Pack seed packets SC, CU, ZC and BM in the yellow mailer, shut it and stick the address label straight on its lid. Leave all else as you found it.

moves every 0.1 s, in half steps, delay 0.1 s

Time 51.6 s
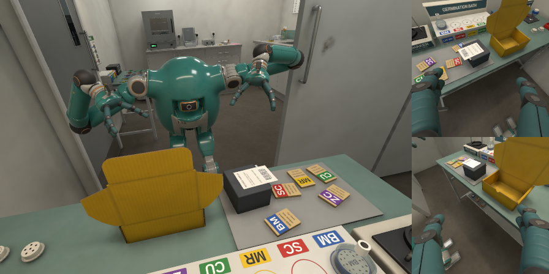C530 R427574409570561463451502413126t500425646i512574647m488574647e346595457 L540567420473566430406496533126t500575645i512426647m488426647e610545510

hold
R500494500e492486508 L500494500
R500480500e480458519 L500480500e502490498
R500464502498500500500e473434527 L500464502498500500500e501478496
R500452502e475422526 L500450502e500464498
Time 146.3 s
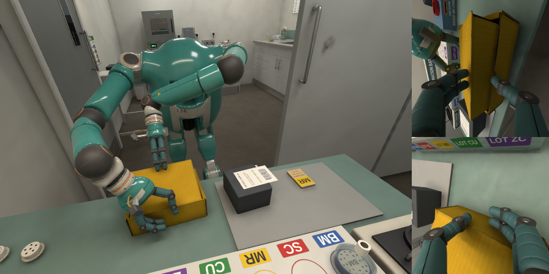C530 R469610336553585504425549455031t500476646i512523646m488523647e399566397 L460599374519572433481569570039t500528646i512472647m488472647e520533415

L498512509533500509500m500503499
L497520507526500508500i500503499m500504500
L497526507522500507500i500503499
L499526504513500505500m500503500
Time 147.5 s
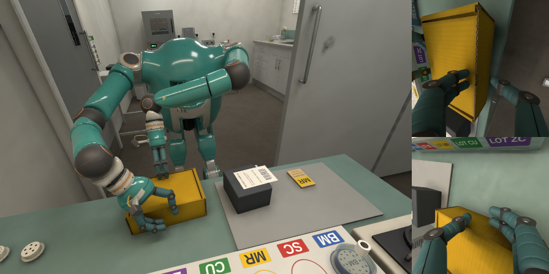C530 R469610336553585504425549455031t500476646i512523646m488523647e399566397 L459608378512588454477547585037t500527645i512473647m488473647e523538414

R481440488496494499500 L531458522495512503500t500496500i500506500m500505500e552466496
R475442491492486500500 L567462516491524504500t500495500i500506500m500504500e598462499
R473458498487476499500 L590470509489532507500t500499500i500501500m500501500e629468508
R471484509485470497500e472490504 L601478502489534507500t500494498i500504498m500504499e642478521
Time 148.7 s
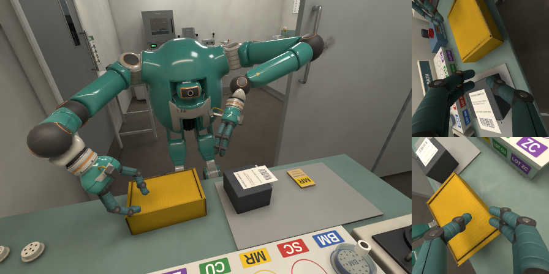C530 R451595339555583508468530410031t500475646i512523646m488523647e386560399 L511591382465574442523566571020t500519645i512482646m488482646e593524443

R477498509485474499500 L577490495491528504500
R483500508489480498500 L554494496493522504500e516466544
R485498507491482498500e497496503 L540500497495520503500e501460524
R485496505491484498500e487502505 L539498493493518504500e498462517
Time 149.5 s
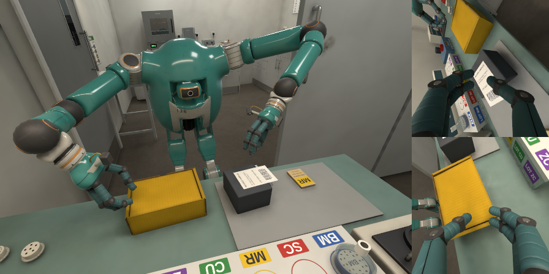C530 R444594342555583511496515401031t500475646i512523646m488523647e380559402 L533590380445565448538575554021t500520645i512481646m488482646e604514463

R491500504494488499500 L526504496496512501500
R489498505494486499500 L527506494495514503500
R481494508489480498500 L537510490491522504500
R476498512485472497500 L548520487491530504500
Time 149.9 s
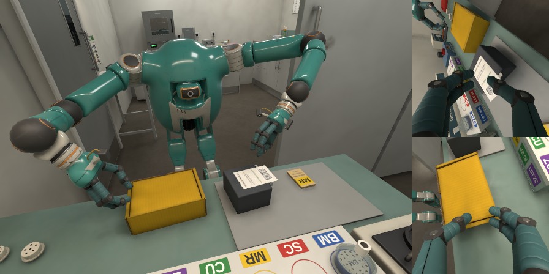C530 R441594344554583512506510401031t500475646i512523646m488523647e378560403 L539591379438562452542578547022t500520645i512481646m488482646e607523467

R472496512483468496500 L547526481489534507500
R472496512483468496500 L542530476487536507500e494582481
R472496512483468498500 L536538476485536507500e486592472
R472494512483468498500 L532542477487532507500e477588462
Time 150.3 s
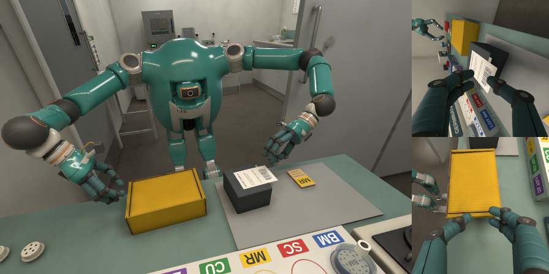C530 R435592346554583513529496405031t500475646i512523646m488523647e374559405 L548596375424555465548583528022t500520645i512481646m488482646e608539466

R478500511487474499500 L522540479491526504500e473570461
R485496505491482498500 L515524482492518502500e477544468
R491498504 L506514492496510501500
R497502503500498500500
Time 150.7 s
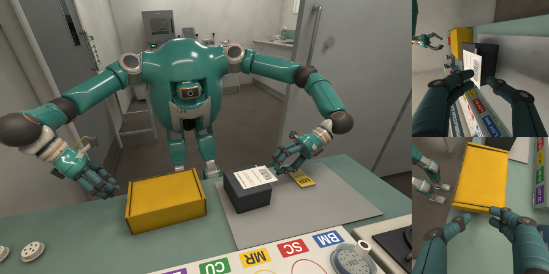C530 R431592349553584515545487412031t500475646i512523646m488523647e371559407 L552603372417550476548587514022t500520645i512481646m488482646e602555458

hold
hold
L490506500500498500500
L482510500
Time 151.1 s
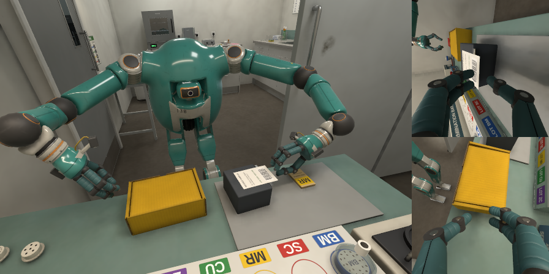C530 R431592349553584515545487412031t500475646i512523646m488523647e371559407 L552603372417550476548587514022t500520645i512481646m488482646e602555458

L477508499e496516501
L479504497e494516499
L480504494e495510497
R500500500 L482500494e497504495
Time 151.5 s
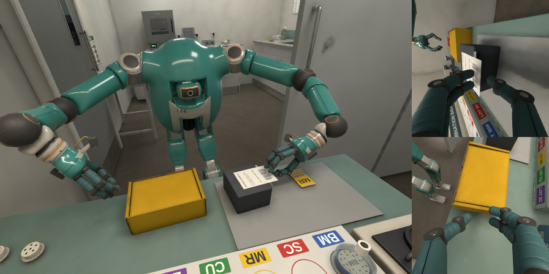C530 R431592349553584515545487412031t500475646i512523646m488523647e371559407 L547605371417550476548587514022t500520645i512481646m488482646e602557458

L489500496
hold
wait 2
Lt500495500i500505500m500504500
hold
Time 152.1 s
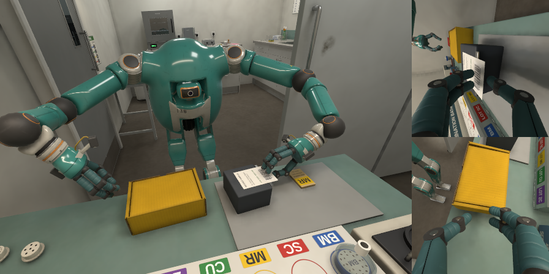C530 R431592349553584515545487412031t500475646i512523646m488523647e371559407 L546605370417550476548587514022t500520645i512481646m488482646e601558457

Lt500495500i500505500m500505500
Lt500495500i500505500m500505500
Lt500495500i500505500m500505500
Lt500495500i500505500m500505500
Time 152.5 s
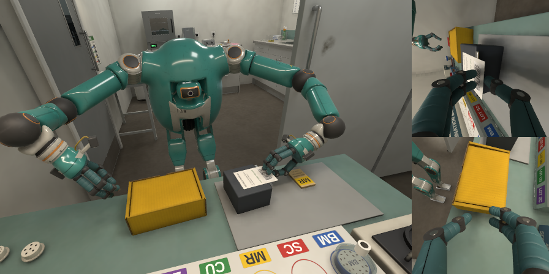C530 R431592349553584515545487412031t500475646i512523646m488523647e371559407 L546605370417550476548587514009t500513645i512487647m488487646e601558457

Lt500495500i500505500m500505500
Lt500495500i500505500m500505500
Lt500500499i500501500m500502500
Lt500497498i500503498m500502498
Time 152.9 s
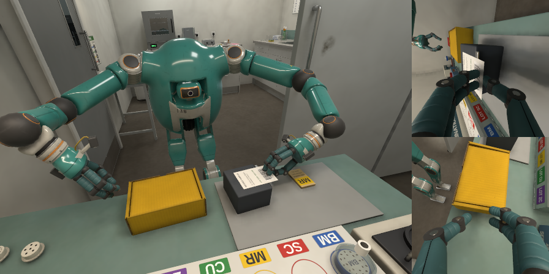C530 R431592349553584515545487412031t500475646i512523646m488523647e371559407 L546605370417550476548587514001t500509646i512491647m488492647e601558457

Lt500493496i500505497m500504497
Lt500491496i500507497m500506497
L498496500
L496486501
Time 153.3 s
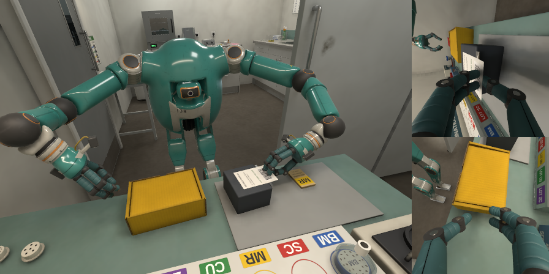C530 R431592349553584515545487412031t500475646i512523646m488523647e371559407 L545604370417550476548587514000t500508645i512492646m488492646e601558457

L491474498
L485466495
L480458494t500495498
L478456495
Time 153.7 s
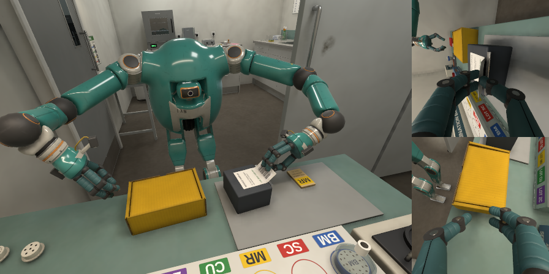C530 R431592349553584515545487412031t500475646i512523646m488523647e371559407 L543599370417550476548587514000t500506644i512493646m488493646e602556457

L476456493
L476458493
L478456493e500472492
L480454494
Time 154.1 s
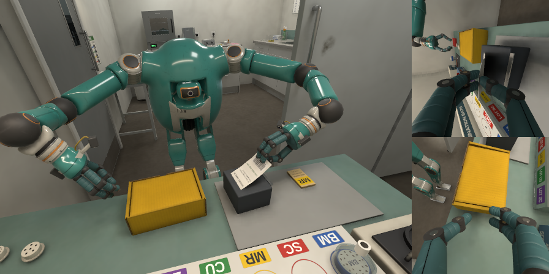C530 R431592349553584515545487412031t500475646i512523646m488523647e371559407 L538589368417550476548586514000t500506644i512493646m488493646e602552456

L478446495
L474438495
L451446492
L419476487
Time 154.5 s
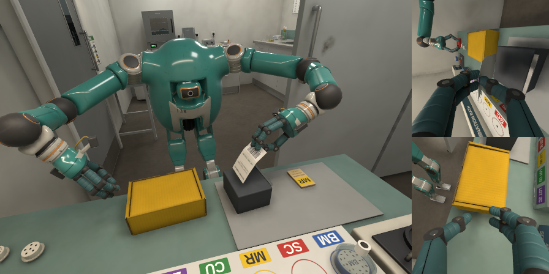C530 R431592349553584515545487412031t500475646i512523646m488523647e371559407 L533577367417550475548586514000t500506644i512493646m488493646e602546454

L396498484e470500458
L392504483e464498451
L393504481e460500450
L392508483e453504447
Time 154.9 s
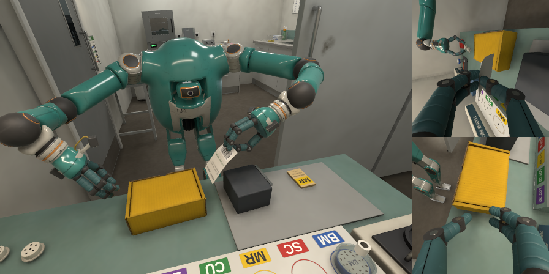C530 R431592349553584515545488412031t500475646i512523646m488523647e371559407 L508577363417551476549586514000t500506644i512493646m488493646e593545442

L392502483e449498448
L392504483e443496447
L394506483500502502500e439496448
L394504483
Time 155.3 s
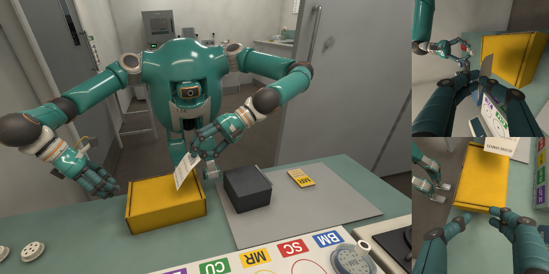C530 R431592349553584515545487412031t500475646i512523646m488523647e371558407 L484577360417550476548587514000t500506644i512493646m488493646e581544430

L394506485
L394504485
L409504486
L432502489t500496499i500506497m500506498e445490475
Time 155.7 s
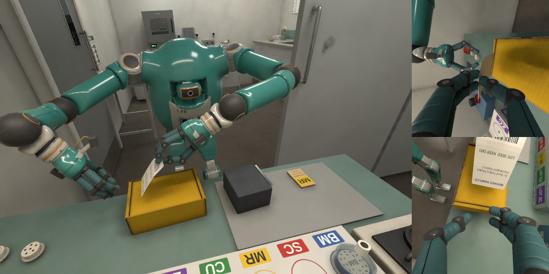C530 R431592349553584515545487412031t500475646i512523646m488523647e371559407 L464579357417550477548586514000t500506644i512493646m488493646e568545423

L459502493
L483500498
L498502500
hold
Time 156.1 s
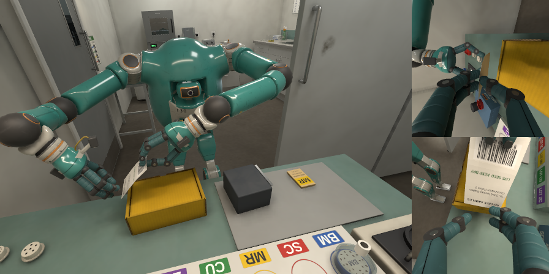C530 R431592349553584515545487412031t500475646i512523646m488523647e371558407 L456579355417550477548586514000t500506645i512493646m488493646e560543419

hold
L511508504
L524518507
L531524509
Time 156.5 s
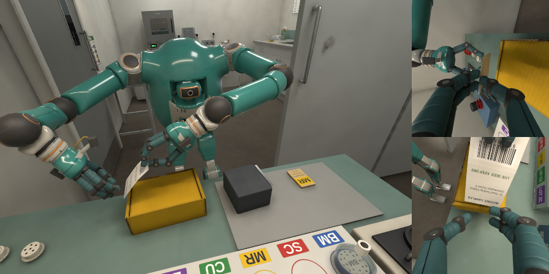C530 R431592349553584515545487412031t500475646i512523646m488523647e371558407 L458580356417550476548586514000t500506645i512493646m488493646e561544419

L531526511500502500500
L533526511
L531526511
L530526508
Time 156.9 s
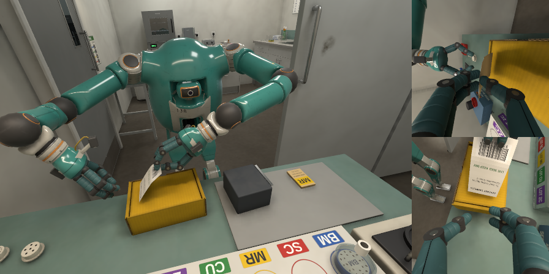C530 R431592349553584515545487412031t500475646i512523646m488523647e371558407 L465586358417550477548587513000t500506645i512493646m488493646e567548422

L526526506
L522528507
L520528506e512514510
L519530504e512514510
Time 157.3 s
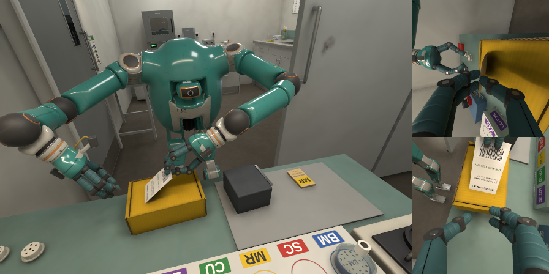C530 R431592349553584515545487412031t500475646i512523646m488523647e371558407 L470591360417550477548587513000t500506645i512493646m488493646e571552426

L519530504
L517528504
L515522505
L511516504
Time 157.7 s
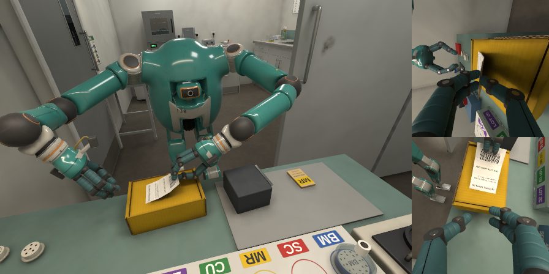C530 R431592349553584515545487412031t500475646i512523646m488523647e371559407 L474598361416550477548587513000t500506645i512493646m488493646e573556428

hold
hold
hold
R517504504 L498500500500498500500
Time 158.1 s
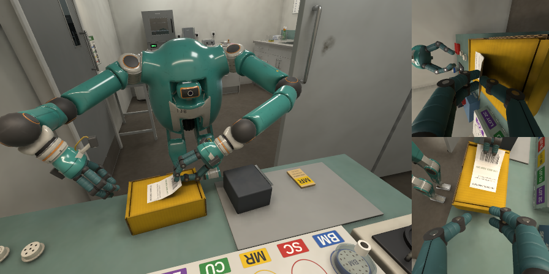C530 R431592349553584515545487412031t500475646i512523646m488523647e371559407 L475599361416550477548587513000t500506645i512493646m488493646e574557429

R535506511 L498500502500496500500
R553510517
R568512520
R574514520498498500500 Lt500496498m500506496
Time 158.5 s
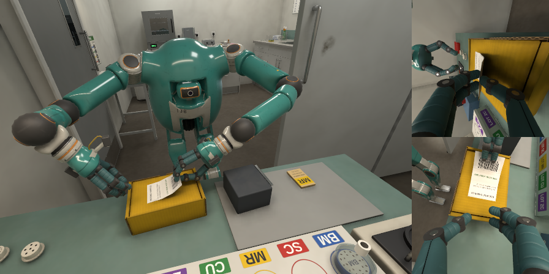C530 R440594351553584515545487412031t500475646i512523646m488523647e373560407 L475599362417550476548587514000t500506645i512493646m488493646e575557429

R574514520
R570512521
R564514519
R548520512
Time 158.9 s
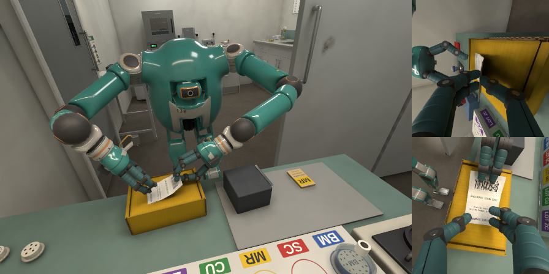C530 R455596356552584515546487412031t500475646i512523646m488523647e379564404 L475599362417550476548587514000t500507644i512493646m488493645e575557429

R530526508
R515524505
R505520503
R500516502
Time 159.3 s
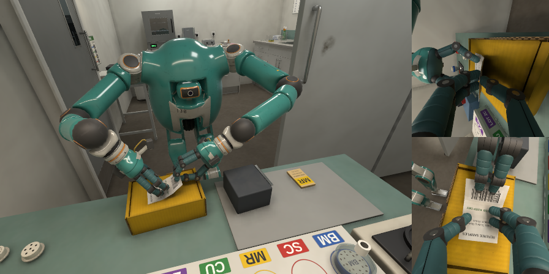C530 R461602357552584515546487412031t500475646i512523646m488523647e383568404 L475599362417550476548587514000t500507644i512493646m488493645e575557429

R500516500
L500500500
Rt500501500m500501500
hold
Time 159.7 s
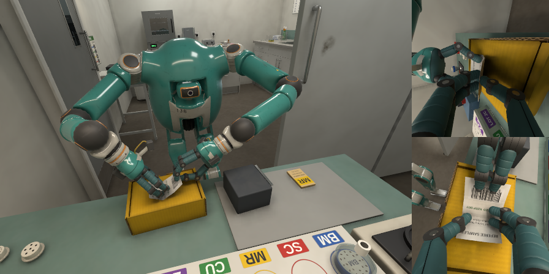C530 R461602357553584514546486412030t500475645i512523646m488522646e383568404 L475599362417550476548587514000t500507644i512493646m488493645e575557429

hold
R500520500m500501501 L500498498t500498499i500503499m500503499
R500526500 L500496498t500501500i500500501m500501500
L500494498t500501500i500498500m500498500
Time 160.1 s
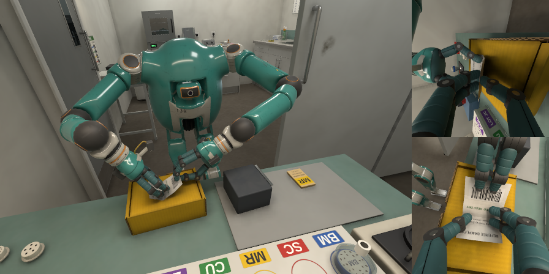C530 R461602357553584514546486412030t500476645i512523646m488523646e383569404 L475598362417550476548587514000t500507644i512493646m488493645e575557429

L502496500t500503500i500497500m500497500
Rt500499501 L508498500t500503500i500496500m500495500
Rm500501502 L515498501t500506500i500493500m500494500
L521498503t500506500m500495501
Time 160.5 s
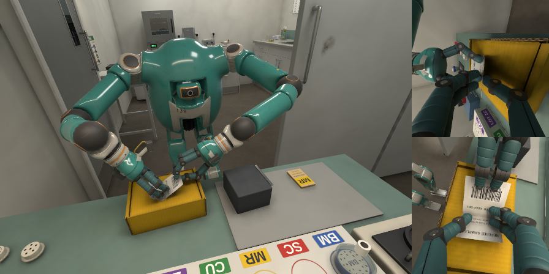C530 R461602357553584514546486412029t500477645i512523646m488523646e383569404 L475598362417550476548587514006t500513646i512490646m488489645e575556429

L528496504t500504499i500495500m500496501
R498526500t500499501m500502502 L536496506t500501498
L541496507
L545496508500498498500t500496497e531486522
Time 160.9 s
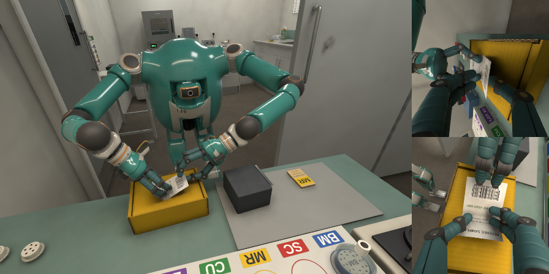C530 R463602358554583514546485413029t500477645i512523646m488524647e383569404 L479598363416549476547587514021t500522647i512484646m488485646e578557431

Rt500497501 L544494506t500495497e531484520
Rm500496500 L528496504t500497499
Rm500495500 Lt500499501
hold
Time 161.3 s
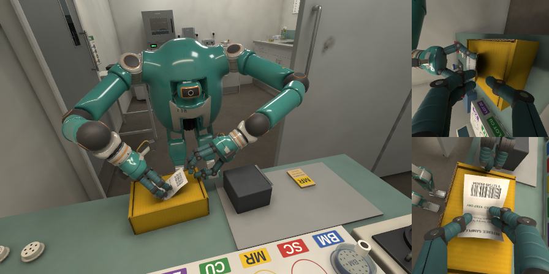C530 R463602358554583514546485413032t500477645i512523646m488528648e383569404 L486597365417550475548587514016t500518644i512484646m488485646e583556435

Rm500493499
Rt500497501
Ri500500501m500492499
Rm500491499 L497502495
Rm500490498
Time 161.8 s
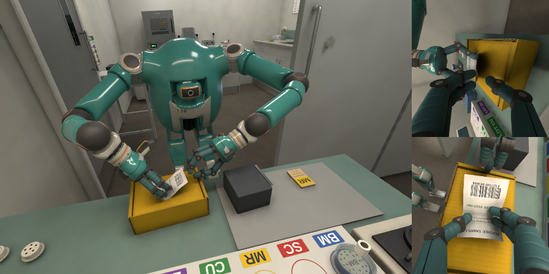C530 R463602358554583514546485413032t500476645i512523646m488527648e383569404 L486597365417550475548587514016t500518645i512484646m488485646e583555435

L497502495
Rm500489498
hold
Ri500501500m500488497
Rm500487497 L502502498502496498500
